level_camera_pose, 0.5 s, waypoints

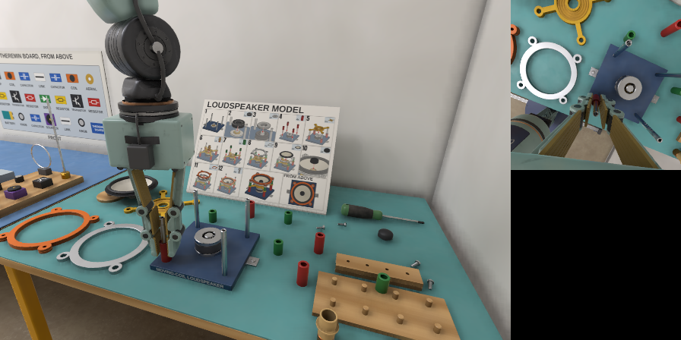R -168 320 446, 0 100 -1, 100 0 -4, 18. Camera 375, 1 36 93, 100 -2 0
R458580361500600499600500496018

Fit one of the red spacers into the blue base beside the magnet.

R458580361500600500600500496030
